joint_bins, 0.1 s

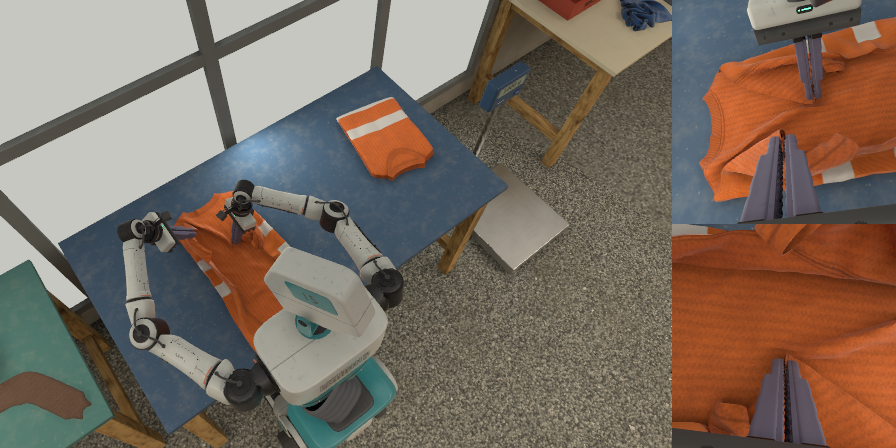R joints 79 10 -72 57 -96 86 -46, 582 -14 30, -1 28 -96, 100 -1 -1, 3. L joints 85 27 -67 55 -76 84 -64, 628 114 146, 8 -59 -81, -100 -2 -8, 4. Torso joints 277. Base. Camera -298 249 1684, 38 -31 -87, -60 -80 3

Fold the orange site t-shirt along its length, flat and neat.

129 128 129 129 128 128 130 0 128 128 128 128 128 128 128 12 128 128 128 128
